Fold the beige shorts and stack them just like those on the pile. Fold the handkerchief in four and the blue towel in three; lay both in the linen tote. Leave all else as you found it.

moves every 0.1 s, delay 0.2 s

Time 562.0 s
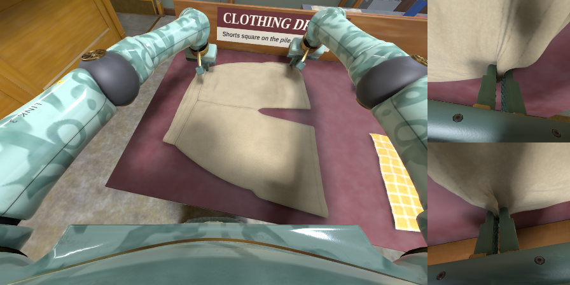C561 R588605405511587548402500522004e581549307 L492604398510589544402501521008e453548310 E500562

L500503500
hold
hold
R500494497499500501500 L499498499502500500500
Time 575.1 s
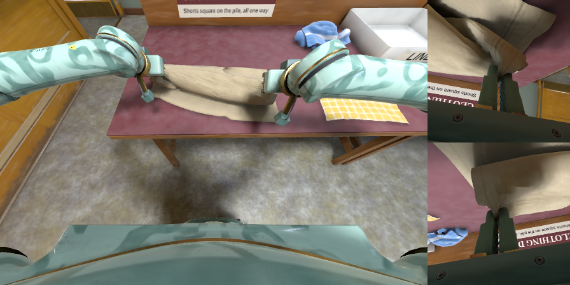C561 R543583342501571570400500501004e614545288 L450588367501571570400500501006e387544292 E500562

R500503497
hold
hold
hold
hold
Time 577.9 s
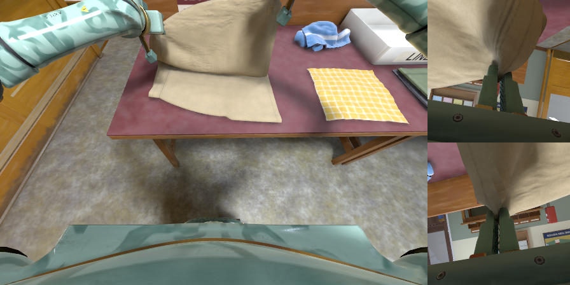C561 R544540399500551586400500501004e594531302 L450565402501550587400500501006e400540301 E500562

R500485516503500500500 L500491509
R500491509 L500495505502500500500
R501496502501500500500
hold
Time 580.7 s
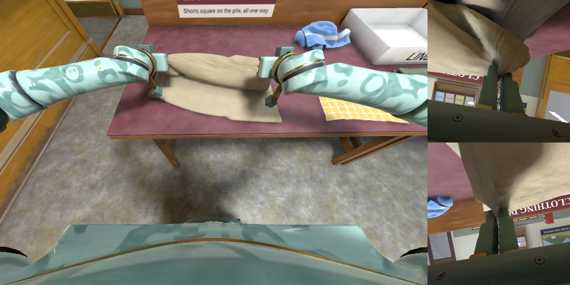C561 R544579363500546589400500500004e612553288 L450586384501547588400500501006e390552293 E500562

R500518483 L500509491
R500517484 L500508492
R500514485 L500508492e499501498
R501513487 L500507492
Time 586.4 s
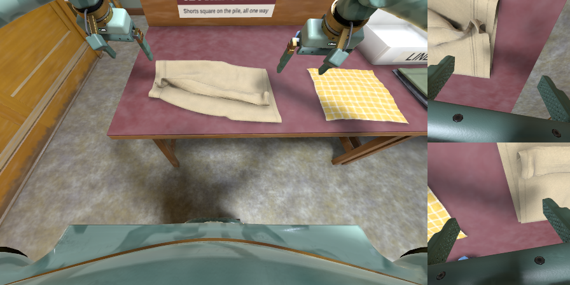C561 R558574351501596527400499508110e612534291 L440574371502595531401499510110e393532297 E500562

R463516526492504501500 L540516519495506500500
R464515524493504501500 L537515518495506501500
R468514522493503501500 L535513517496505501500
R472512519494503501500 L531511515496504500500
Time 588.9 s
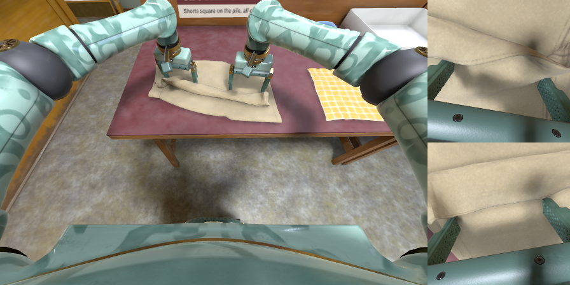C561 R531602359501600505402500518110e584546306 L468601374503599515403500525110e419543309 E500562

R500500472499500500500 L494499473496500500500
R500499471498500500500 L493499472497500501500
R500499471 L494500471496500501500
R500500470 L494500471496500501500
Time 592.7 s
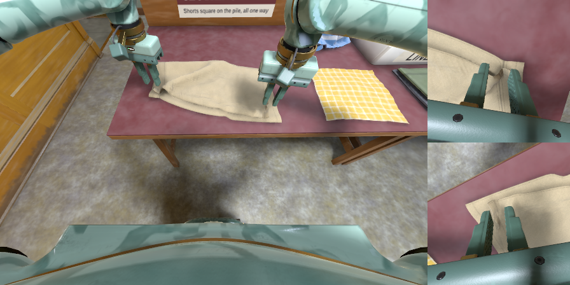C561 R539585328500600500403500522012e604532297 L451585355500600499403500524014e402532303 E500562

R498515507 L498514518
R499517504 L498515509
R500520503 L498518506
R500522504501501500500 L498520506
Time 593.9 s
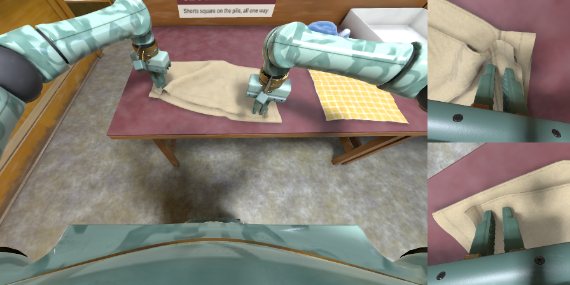C561 R538603335500600500403500525012e601543299 L449602368500600500403500524012e411542306 E500562

R500501499 L500501499
hold
R500501500
L500501500
R500501499
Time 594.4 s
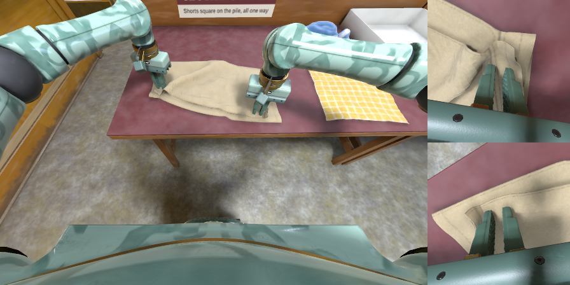C561 R538603335500600500403500525012e601543299 L449602368500600500403500524012e410542306 E500562

L500501499
R501501499
R503501499 L497500498
R505501498 L495500498
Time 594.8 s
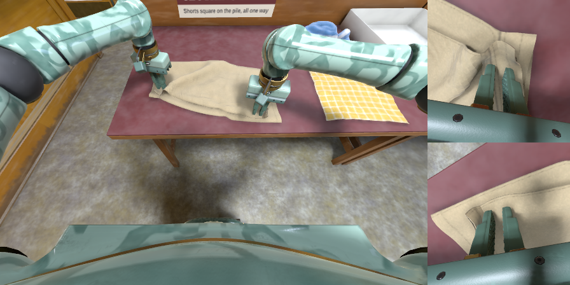C561 R538604335500600501403500525012e601544299 L449603368500600500403500524012e411543306 E500562

R506500497 L494501497
R507501497 L494501497
R507501497 L494500497
R507501497 L493500497
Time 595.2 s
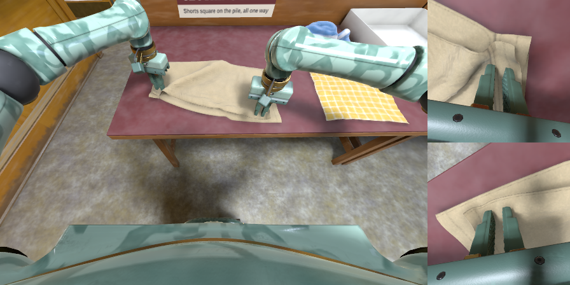C561 R540604334500600501403500525012e603544297 L447603367500600500403500524012e408543305 E500562

R507501497 L493500497
R506500497 L494500497
R507500497 L494500497
R507501497 L494501497
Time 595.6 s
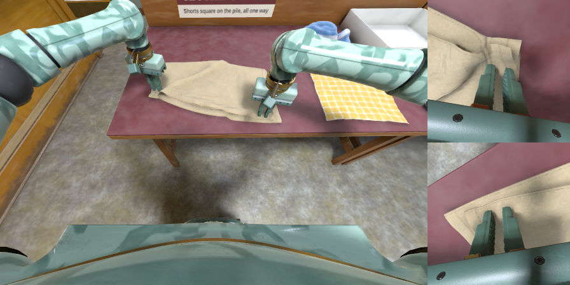C561 R543605333500600501403500525012e605544296 L445603366500600500403500524012e406543304 E500562

R507501497
R507500497 L499500499
R507500497
R507501497
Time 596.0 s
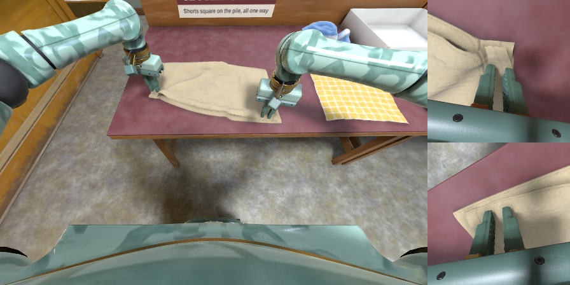C561 R546605332500600501403500525012e608544294 L443603365500600500403500524012e405543304 E500562

R507501497
R507500497
hold
hold
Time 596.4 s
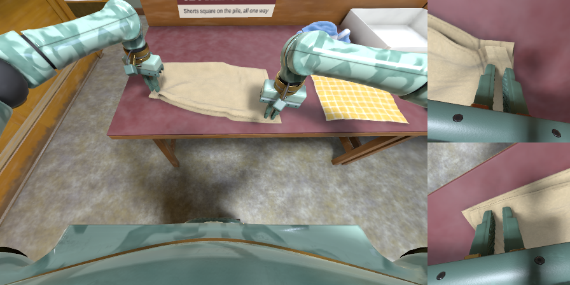C561 R548605331500600501403500525012e610544292 L443603365500600500403500524012e405543304 E500562

hold
R500496500500499500500 L500498499
R500490500501498499540 L500496499
R499487499501498499540 L499494499
R497486498501498499540 L499493499500501500540
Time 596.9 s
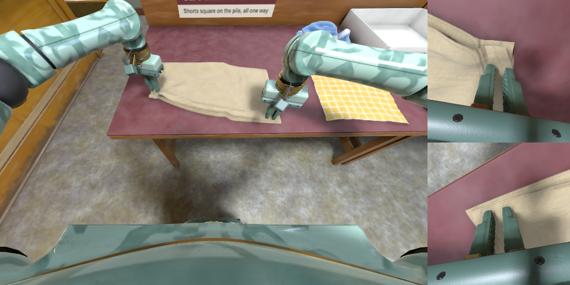C561 R549604331500600501403500524012e610543292 L443603365500600500403500524012e404543304 E500562

R495485499501498500540 L500492500500508500540
R494484498501498500540 L501491500501515500540
R492484498501498499540 L501491499501519500525
R489485497501498499500 L500491499500520500500
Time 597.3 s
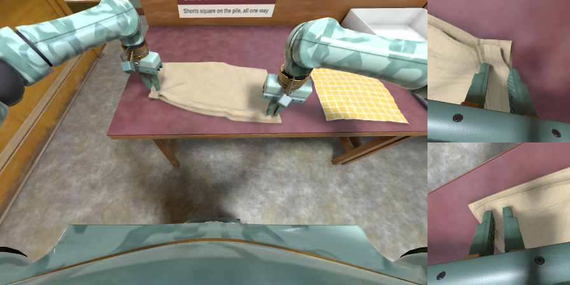C561 R547597330501600503402500520052e609539293 L443599365500600501406500535052e404542303 E500562

R487485497502499500500 L501491499500519500500
R486486496502499500500 L502490499501519500500
R484487495501498499500 L501489498501519500500
R482488494501498499500 L501489498500519500500
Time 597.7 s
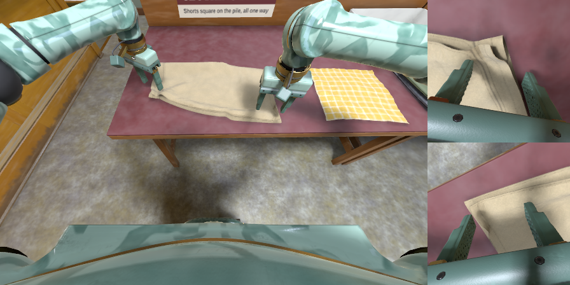C561 R542591329502600505402501518065e606535295 L443596365500600501420500560066e403541303 E500562

R480489494501498500500 L501489498500519500500
R479490494501498500500 L502488498501519500500
R478491494501498500500 L502488498501519500500
R477492493501498500500 L502488497500519500500
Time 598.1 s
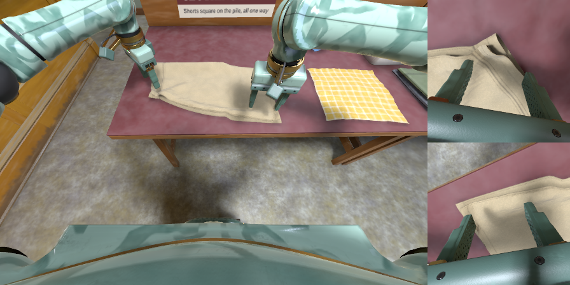C561 R535587327502600506401501516065e601531299 L444592364501600502438499578066e403540303 E500562

R476493493501498500500 L503488496500519500500
R475494493501498499500 L503488496501519500500
R474494493502498499500e478496510 L504488495501519500500
R474495492 L504488495500519500500
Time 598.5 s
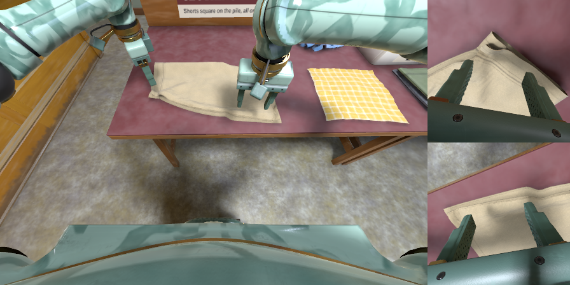C561 R525584325503600508401502513065e592527303 L445587363502600502462499593066e402539303 E500562

R475497492501498500500 L505489494500519501500
R474497492501498500500 L506490493501519501500
R474497492501498500500 L507491492501519500500
R474498493502498500500 L507493491500519500500
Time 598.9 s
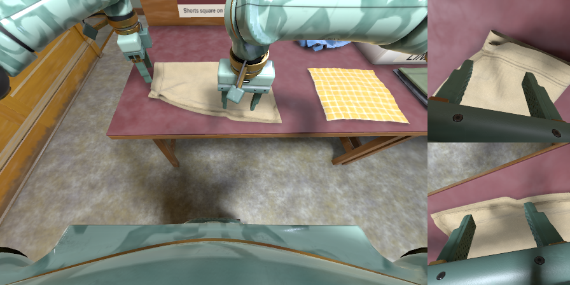C561 R514582322504599510401503510065e582525306 L447582361502600503490498599066e402538302 E500562

R474499493 L507494491500519500500
R474499492501499500500 L508495490500519500500
R474499492501498500500e474498503 L508497490500519500500
R474499493502498500500e475501503 L508498490500519500500
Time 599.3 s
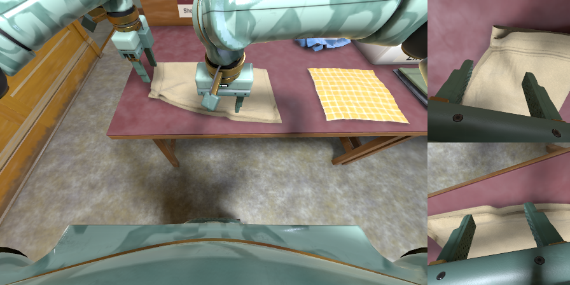C561 R503581319504599512400503508065e572523308 L450579358503600503518497598066e401538302 E500562

R475500493502498500500 L509499490501519500500
R476501493501498499500 L508501490500519500500
R476500493501498499500 L508501491500519500500
R477500493501498500500 L508501491500519500500
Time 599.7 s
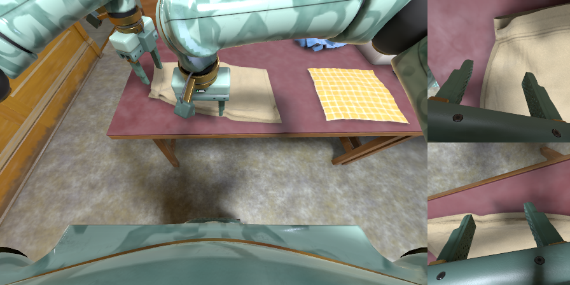C561 R492581316504599514400504505065e561522309 L453579353503600503545496589066e401540302 E500562

R478501493501498500500 L507502491501519500500
R479501494502498500500 L507503491501519500500
R479501494502498500500 L506503492500519500500
R480501494501498500500e481506498 L506503493500519500500
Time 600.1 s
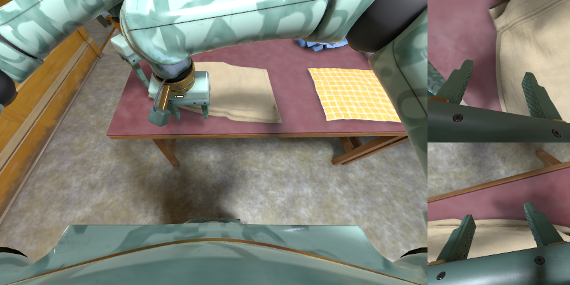C561 R482582314505599515400505503065e550522309 L456580350504600503568495573066e401543302 E500562

R481502495501498500500e481504497 L506503493500519500500
R482502495502498500500e483504497 L506503493500519500500
R483501495502498500500e482501496 L505503493501519500500
R484501495501498500500e484502496 L505504494501519500500
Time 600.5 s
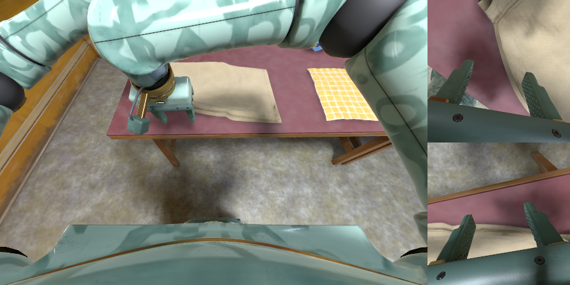C561 R474583312505598517400505500065e542523308 L459581347505600502586495551066e402546302 E500562

R485501496501498500500 L504503495500519500500
R487501495501498500500 L504503495500519500500
R488502496501498500500 L504503495500520500500
R489501497502499499500 L503503496501518500500
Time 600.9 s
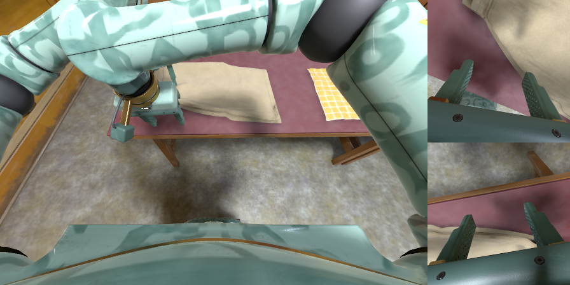C561 R467584310505598519400506497065e536524306 L461583345505600501597495525066e403550302 E500562

R493501498501499500500 L502501497500511500500
L501499498500504500500
R501499499500500500500
R501499499 L500500500
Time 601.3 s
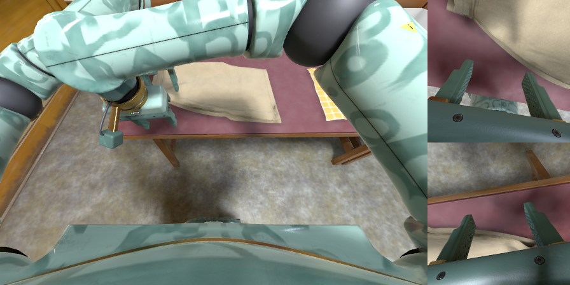C561 R464584309505598521400506495065e533524305 L462584344506600500600494504066e404551302 E500562

hold
hold
B501501500
B503502499
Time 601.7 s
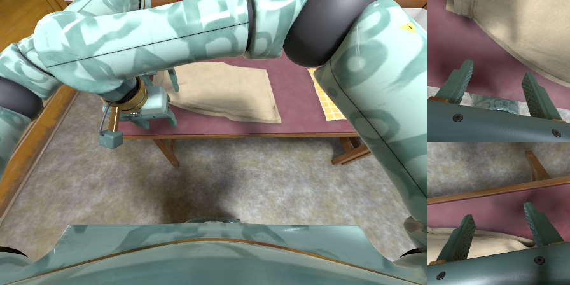C561 R464584309506598521400507495065e532524305 L462584344506600500600494504066e403551302 E500562

B505502499
B507503499
B509505499
B511506498
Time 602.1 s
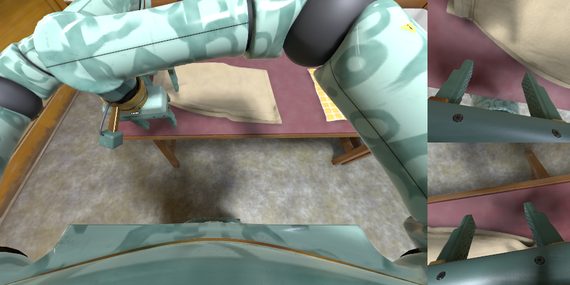C561 R464584309506598521400507495065e532524305 L462584344506600500600494504066e403551302 E500562

B513507498
B515508498
B516508497
B517509497
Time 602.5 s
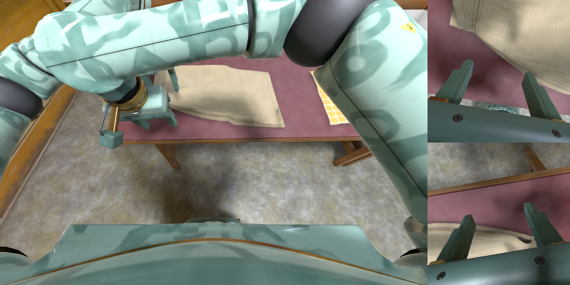C561 R464584309506598521400507495065e532524306 L462584344505600500600495504066e403551303 E500562

B519510497
B520510497
B521510497
B522511497
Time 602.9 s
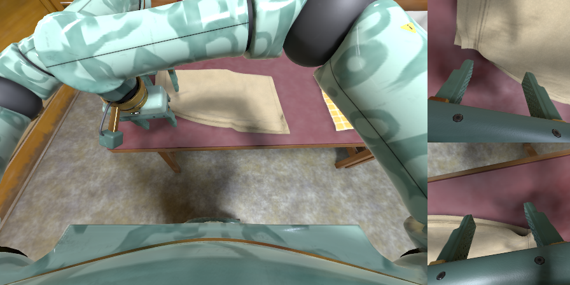C561 R464584309506598521400507495065e532524306 L462584344505600500600495504066e403551303 E500562

B523512496
B522512496
B522512497
B522511497
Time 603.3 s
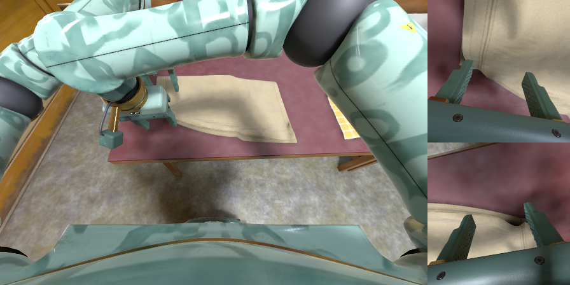C561 R464584309506598521400507495065e532524306 L462584344506600500600494504066e403551303 E500562

B523511496
B522511496
B521511497
B520511497
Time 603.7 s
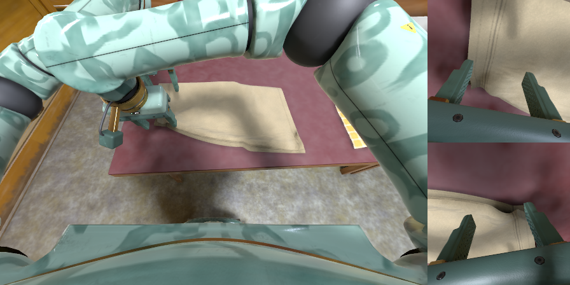C561 R464584309506598521400507495065e532524306 L462584344505600500600495504066e403551303 E500562

B519510497
B518509497
B517509497
B515508498
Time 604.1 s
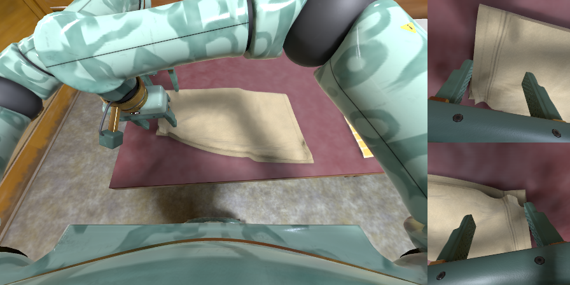C561 R464584309506598521400507495065e533524305 L462584344506600500600494504066e403551302 E500562

B513507498
B512506498
B510505498
B508504499
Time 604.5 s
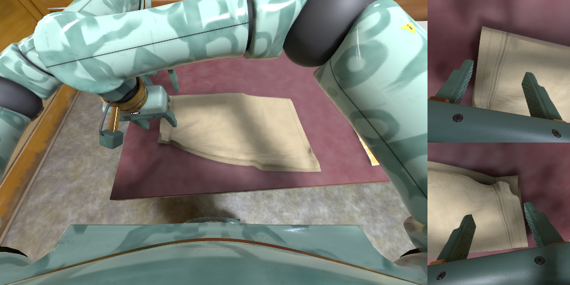C561 R464584309506598521400507495065e532524305 L462584344506600500600494504066e403551303 E500562

B505503499
B503502500
hold
hold
